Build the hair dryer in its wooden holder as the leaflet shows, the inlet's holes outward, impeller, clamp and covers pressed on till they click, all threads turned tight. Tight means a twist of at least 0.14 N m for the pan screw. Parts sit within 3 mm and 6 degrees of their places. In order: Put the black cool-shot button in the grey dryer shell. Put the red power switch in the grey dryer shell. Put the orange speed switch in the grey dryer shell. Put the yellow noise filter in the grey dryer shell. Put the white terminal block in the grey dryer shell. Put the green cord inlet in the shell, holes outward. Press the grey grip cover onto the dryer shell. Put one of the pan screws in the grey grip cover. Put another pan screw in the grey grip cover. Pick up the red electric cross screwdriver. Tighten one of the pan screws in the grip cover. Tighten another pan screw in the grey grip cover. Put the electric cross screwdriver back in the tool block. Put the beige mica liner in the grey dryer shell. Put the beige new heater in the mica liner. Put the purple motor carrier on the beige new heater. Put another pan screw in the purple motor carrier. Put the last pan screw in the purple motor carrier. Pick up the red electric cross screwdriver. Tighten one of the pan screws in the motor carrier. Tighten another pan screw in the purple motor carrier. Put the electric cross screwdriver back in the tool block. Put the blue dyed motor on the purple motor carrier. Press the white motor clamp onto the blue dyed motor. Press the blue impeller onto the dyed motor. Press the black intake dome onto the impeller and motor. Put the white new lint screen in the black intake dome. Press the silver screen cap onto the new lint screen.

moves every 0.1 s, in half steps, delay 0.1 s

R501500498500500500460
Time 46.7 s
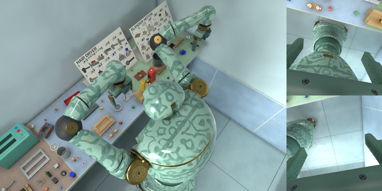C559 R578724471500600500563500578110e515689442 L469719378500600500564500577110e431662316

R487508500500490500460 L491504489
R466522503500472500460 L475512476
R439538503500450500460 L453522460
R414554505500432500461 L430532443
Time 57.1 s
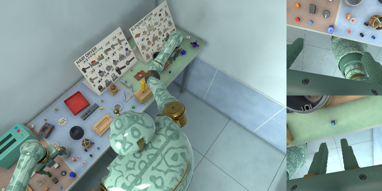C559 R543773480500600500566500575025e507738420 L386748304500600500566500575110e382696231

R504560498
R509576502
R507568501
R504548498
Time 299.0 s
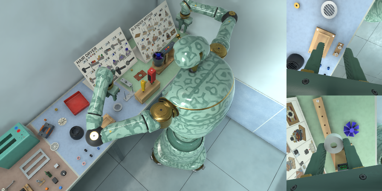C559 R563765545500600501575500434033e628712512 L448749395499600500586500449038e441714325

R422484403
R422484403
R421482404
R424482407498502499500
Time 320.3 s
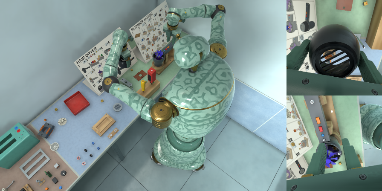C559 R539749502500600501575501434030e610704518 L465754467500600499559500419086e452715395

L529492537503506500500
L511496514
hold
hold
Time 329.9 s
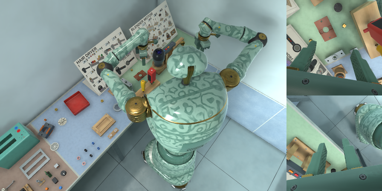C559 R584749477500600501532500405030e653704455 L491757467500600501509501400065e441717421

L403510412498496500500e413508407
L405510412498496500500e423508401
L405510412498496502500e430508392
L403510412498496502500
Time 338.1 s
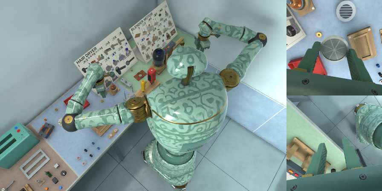C559 R584749477500600501532501405030e653705456 L434763414499600500521500402051e410716343

L592486582
L592488582500502498500
L592486582502502498500
L592486582502504500500
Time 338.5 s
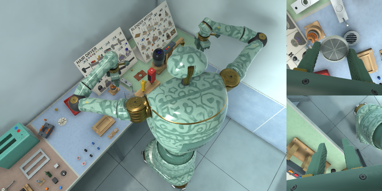C559 R584749477500600501532500405030e653704456 L454760432500600499519499402051e410721372

L592486582
L594486582502502498500
L595484580502502498500
L593484580
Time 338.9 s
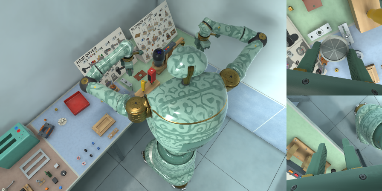C559 R584749477500600501532501405030e653704456 L474757450499600499517499401051e421719399

L592486582502502498500e581494590
L592488583502504498500e590498583
L592486583e596494574
L590486581502502498500e603492567
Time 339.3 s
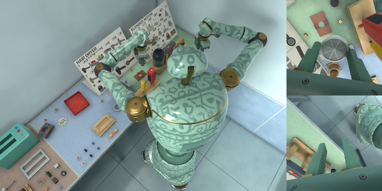C559 R584749477500600501532501405030e653704456 L494754467499600499514499401051e438717419

L591486579502502498500e608494558
L585486576502504498500
L569490562
L548494544
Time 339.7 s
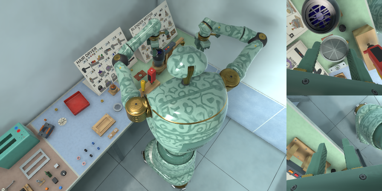C559 R584749477500600501532500405030e653704456 L513751484499600499512499401051e462714432

L523496524
hold
hold
hold
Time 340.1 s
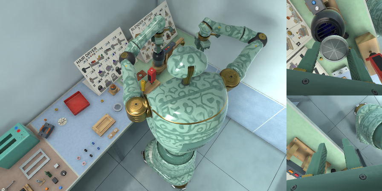C559 R584749477500600501532501405030e653704456 L518751488500600500512500401051e472713435

hold
hold
L498500498
hold
hold
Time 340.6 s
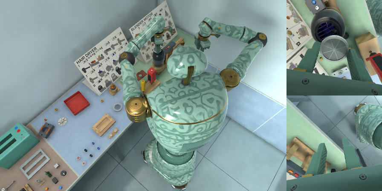C559 R584749477500600501532500405030e653704456 L518751488500600500512500401051e472713434

hold
B500497503
B501488510
B501476519
B502465528
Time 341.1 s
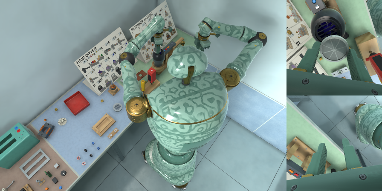C559 R584749478500600501533501406030e653704458 L517751488500600500513500401051e472713434

B503457534
B503454536
B503456535
B503462531
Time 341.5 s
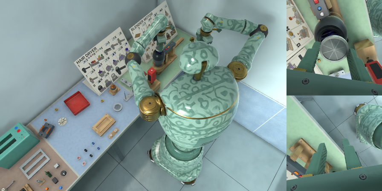C559 R589749488500600501542501409030e659704474 L522751491500600500523500403051e481713433

B502471524
B501483514
hold
hold
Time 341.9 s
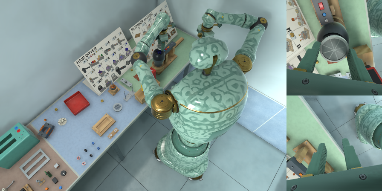C559 R591749496500600500548500413030e663705487 L524751495500600499530499405051e488713433

hold
hold
hold
L503510499
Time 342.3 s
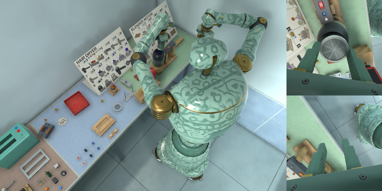C559 R591749496500600501548500413030e662704487 L524751494500600500530500405051e488713433

L504522499
L506528500
L506526500
L504516499502502501500
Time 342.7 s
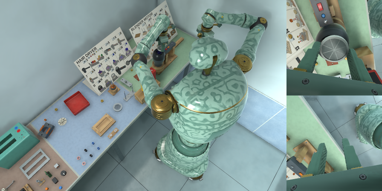C559 R591749496500600501548500413030e663705487 L525755494500600500530500405051e488716434

hold
L501498498500500500500
hold
hold
L487502495
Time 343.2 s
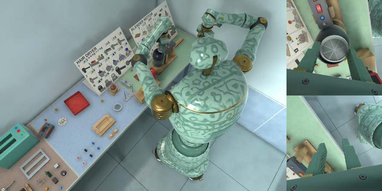C559 R591749496500600501548501413030e663704487 L525757494500600500529500404051e488717434

L475504493
L475508493
L485510495
L493514495
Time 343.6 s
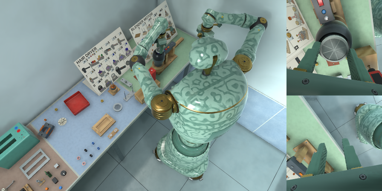C559 R591749496500600501548500413030e663704487 L521758494500600500529500404051e485718432

L499516497
hold
L500502500
hold
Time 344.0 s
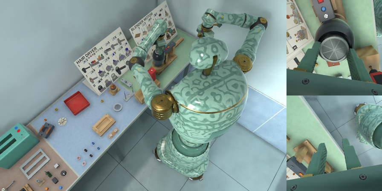C559 R591749496500600501548501413030e663704487 L520761493500600500529500404051e484720432

hold
L501500498500500500528
hold
L500500500
L500498500
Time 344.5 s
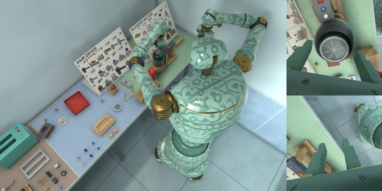C559 R591749496500600501548500413030e663705487 L521761493500600500529500404079e484720432

hold
hold
L501486498
L501462498
L498430495500498500500
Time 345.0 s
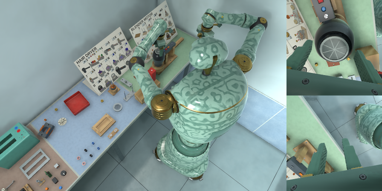C559 R591749496500600501548500413030e663705487 L521760493500600500529500404079e484720432

L491402488500496500500
L471404467500490500500
L446432437500480500500
L428470415500474500500
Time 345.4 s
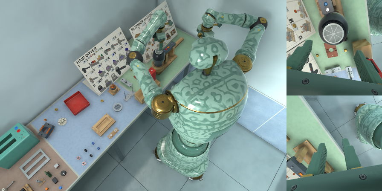C559 R591749496500600501548501413030e663704487 L518742490500600500533500406079e481706430

L421502404498472499500e400500423
L420520402498470499500
L420528402498470499500
L420528402498470499500
